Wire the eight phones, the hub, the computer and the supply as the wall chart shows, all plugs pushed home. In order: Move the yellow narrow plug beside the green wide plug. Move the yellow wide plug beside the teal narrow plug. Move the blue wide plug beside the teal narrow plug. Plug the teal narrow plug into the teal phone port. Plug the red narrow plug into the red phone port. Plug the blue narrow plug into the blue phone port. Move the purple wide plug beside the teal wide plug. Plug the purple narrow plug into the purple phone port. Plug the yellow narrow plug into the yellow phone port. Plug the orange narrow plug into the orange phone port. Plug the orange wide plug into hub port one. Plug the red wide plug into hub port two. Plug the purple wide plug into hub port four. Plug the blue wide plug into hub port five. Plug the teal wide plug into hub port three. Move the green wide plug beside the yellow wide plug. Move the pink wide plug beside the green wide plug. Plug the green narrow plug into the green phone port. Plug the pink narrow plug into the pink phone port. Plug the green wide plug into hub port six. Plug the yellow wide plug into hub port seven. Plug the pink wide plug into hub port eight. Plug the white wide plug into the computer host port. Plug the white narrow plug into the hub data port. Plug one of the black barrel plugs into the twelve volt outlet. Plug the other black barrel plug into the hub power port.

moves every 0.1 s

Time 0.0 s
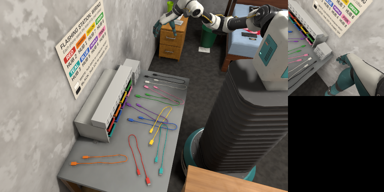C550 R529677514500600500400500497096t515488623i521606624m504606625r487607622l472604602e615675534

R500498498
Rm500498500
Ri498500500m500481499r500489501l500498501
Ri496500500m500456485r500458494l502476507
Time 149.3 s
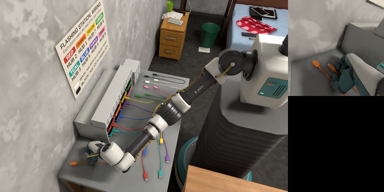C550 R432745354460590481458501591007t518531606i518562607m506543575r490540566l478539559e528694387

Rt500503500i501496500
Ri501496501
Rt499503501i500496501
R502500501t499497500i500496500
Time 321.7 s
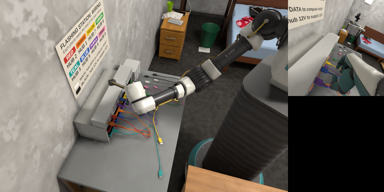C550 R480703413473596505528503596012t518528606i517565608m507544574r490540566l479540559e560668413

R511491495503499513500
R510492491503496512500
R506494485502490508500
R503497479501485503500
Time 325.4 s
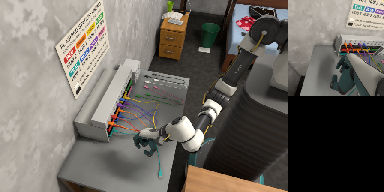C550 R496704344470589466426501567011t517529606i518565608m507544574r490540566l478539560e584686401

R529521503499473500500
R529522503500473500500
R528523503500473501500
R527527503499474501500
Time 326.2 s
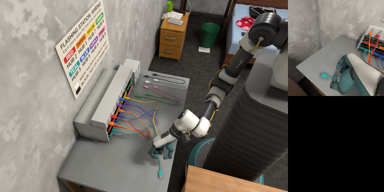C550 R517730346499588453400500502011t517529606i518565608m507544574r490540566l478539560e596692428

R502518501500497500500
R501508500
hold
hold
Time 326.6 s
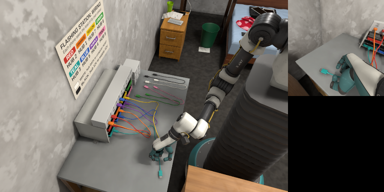C550 R518735346500588453400500499011t517529606i518565608m507544574r490540566l478539560e597692429

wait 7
R500499499
R500499498
R500499498
hold
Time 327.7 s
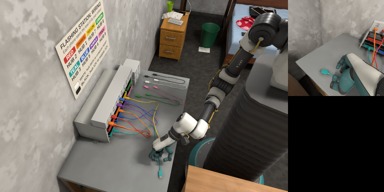C550 R517735346500588453400500499011t517529606i518565608m507544574r490540566l478539560e597692428

hold
R501505494
R500512488
R500517485
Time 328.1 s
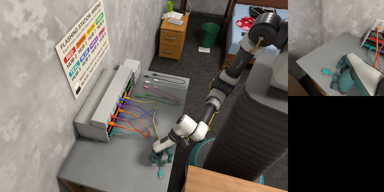C550 R517737344500588453400500499011t517529606i518565608m507544574r490540566l478539560e597693425

R500517486
R501515491
R501511496
R501506499
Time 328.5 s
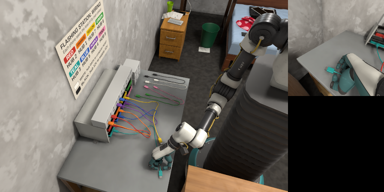C550 R517745340500588453400500499011t518529606i518565608m507544574r490540566l478539560e598693420

hold
hold
Rt500504500i501496500
R501502501
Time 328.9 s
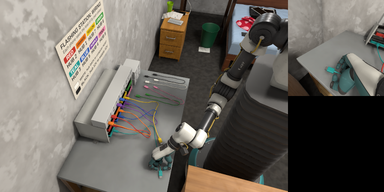C550 R517745339500588453400500499010t518529606i518564607m507544574r490540566l478539560e597693420

Ri501495500
Rt499503501i500496501
Ri500496501
Rt499503500i500496500
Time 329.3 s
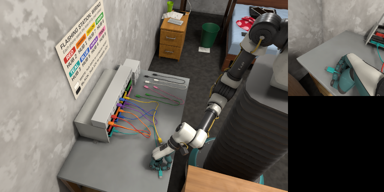C550 R517745340500588453400500499003t518533606i519558608m507544574r490540566l478539560e597693420

Rt499503500i500495500
Rt499503500i500495500
Rt499499500i500499500
Rt500507496i501494496m500500499r500500498l500501499
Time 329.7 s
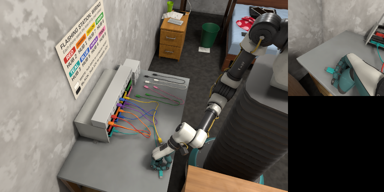C550 R517745340500588453400500499000t518536606i519553608m507544574r490540566l478539560e597693420

Rt500508496i501493496m500500497r500500497l501500497
Rt500506497i501494497r500500497l501500497
Rt500507497m500500497r500500497l501500497
Rt500508496i501493496m500500497l500501498
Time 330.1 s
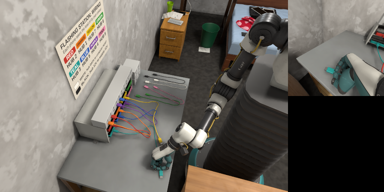C550 R517745340500588453400500499000t518537605i519553607m507544571r490540563l479539557e597693420

Rt500509496i501492496r500501498
R501498500
R501494500t501510495i502491495m499500499r500501498l500501499
R501489500t501511494i502489494m499500498
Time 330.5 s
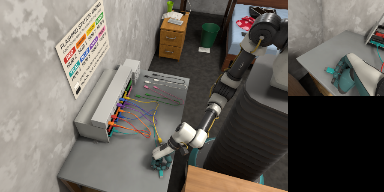C550 R517744340500588453400500500000t518537606i519553608m507544568r490541561l479540555e598693420

R500484500m500500497r500501498l500501498
R501485500t501509496i502491495m500500497r500501497l500501498
R501488500500499500500l500501498
R501493500t501510495i502491494m500501498r500501498l500500498
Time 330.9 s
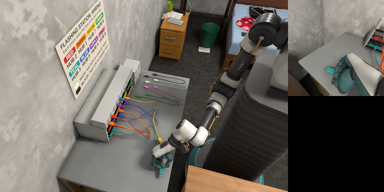C550 R517739340501588453400500499000t518538606i519552608m506544565r490542557l478542552e597693421

hold
hold
hold
R500493506500504500500
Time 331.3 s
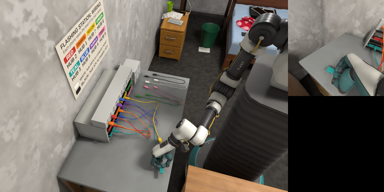C550 R517738340501588453400500499000t518538606i519552608m506545563r490543557l478541551e597693421

R499486513500509500500
R498479520500513500500
R497475524500515500500
R496473527501517500500t501512494i502489493m500500499r499500499
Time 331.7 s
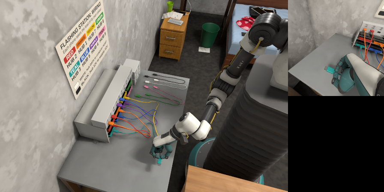C550 R515730349491588454402500519000t518538606i519552608m506545563r490543556l478541551e598693426

R496474526501518500500t502514492i503487491
R495476525500519500500t502516490i503485489
R494477525500520500500t502518489i503483488
R494478524501520500500t502519487i504482486
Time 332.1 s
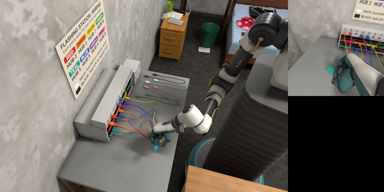C550 R513720360479588458411501545000t518538607i519553609m506545563r489543556l478541551e597692430

R494480523501521500500t503520487i505481485
R494480523501521500500t503520486
R494479523501521500500
R494479524501521500500
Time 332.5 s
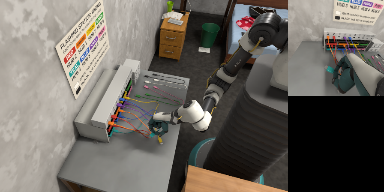C550 R509712371468588466428500570000t518538607i519553609m506545563r489543556l478541551e593691430

R492478523500521500500
R485475519501522500500
R476475515501522499500
R465482512502522498500
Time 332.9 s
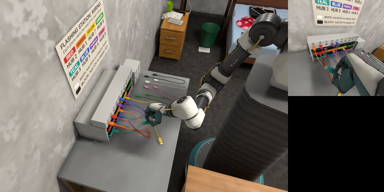C550 R501703380459589478453500589000t518538606i519553609m506545562r489543556l478541551e583688426

R457492511502521498500
R458497510501519498500t502519488i504482486
R464498510501517499500t503519487i505481485
R474497507501512499500t503520486
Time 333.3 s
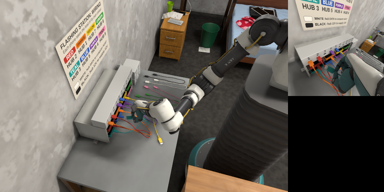C550 R484702384458590491479500598000t518538607i519553609m506545563r489543556l478541551e568681417

R484497505501508499500
R493497503500504500500t502519488i504482486l500501500
R499498501t502514492i503485490m500501499r500501499l500501499
Rt501510494i502489493
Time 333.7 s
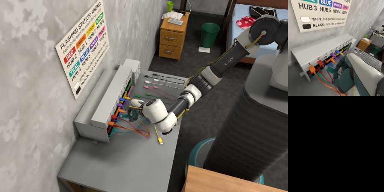C550 R481702386458590493484500599000t518538607i519553609m506545562r490543555l477542550e564678414

hold
Rl501500500 B499501501
Rm500499501 B493505503
B483513505
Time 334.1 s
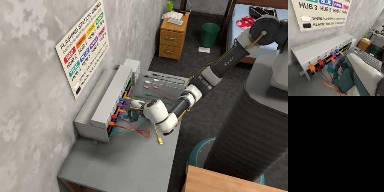C550 R482703385458591493483500599000t518538607i520553609m506545562r490544555l478542550e566678414

B475520507
B474521508
B481515506
hold
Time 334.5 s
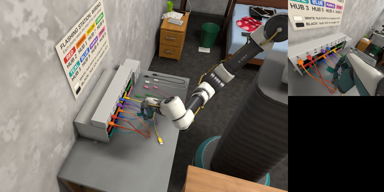C550 R497700387457590492481500598000t518538607i520553609m506545563r490544555l478542550e578679417

hold
hold
hold
hold
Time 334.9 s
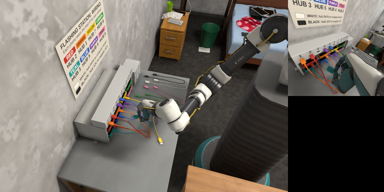C550 R493703386459591492481500598000t518538607i520553609m506545563r490544555l478542550e577678417

R507494501
hold
hold
hold
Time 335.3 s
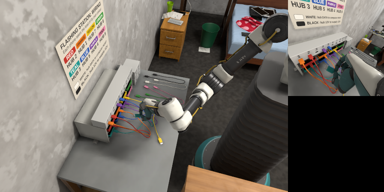C550 R495702386458590492481500598000t518538607i520553609m506545563r490544555l478542550e578678417

hold
hold
hold
R499498502500503500500
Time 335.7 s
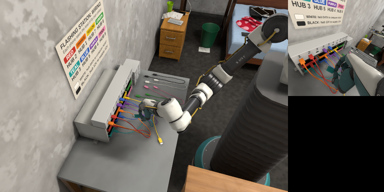C550 R494702386458590492481500598000t518538607i520553609m506545563r490544555l478542550e577678417

R495498504500507499500
R488498506500512499500
R484498507500516499500
R482497508500518499500
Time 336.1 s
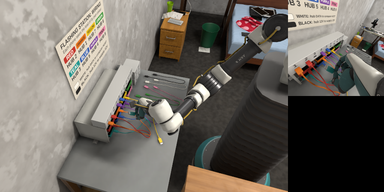C550 R489702389459591500500500600000t518538607i520553609m506545563r490544555l478542550e573674411

R483498508500519498500
R485501507500517498500
R489504506500514499500t501511494i501488492r500500501
R494508505500510500500t502513492i502486490
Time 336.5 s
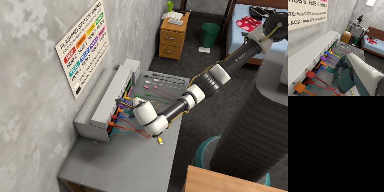C550 R482704392462592509523500597000t518538607i520553609m506545563r490544556l478542550e566664401

R498510503500506500500t502515491i502485489
R500507502t501511494i502488492r500500499
Rt501510494i502489493
hold
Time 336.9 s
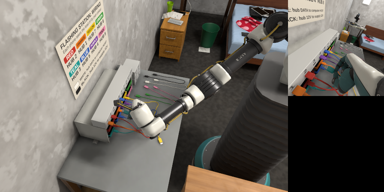C550 R482707393463592511527500596000t517538607i519552609m506545563r490544555l478542550e565661398

hold
hold
hold
R502498500
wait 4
R503497502
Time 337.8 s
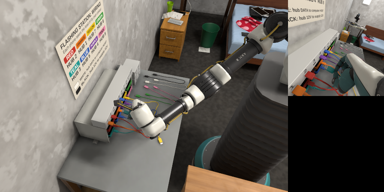C550 R482707393463592511527500596000t517538607i519552609m506545563r490543555l478542550e565661398

hold
hold
R501497501500501500500
hold
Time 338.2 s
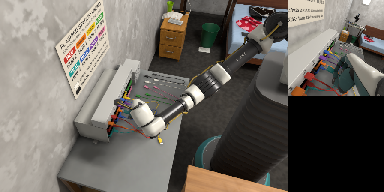C550 R482707393463592511527500596000t517538607i519552609m506545563r490543555l478542550e565662398

R502498501500500500500
R505498504500497500500
R509498508500493500500
R514498513500489499500
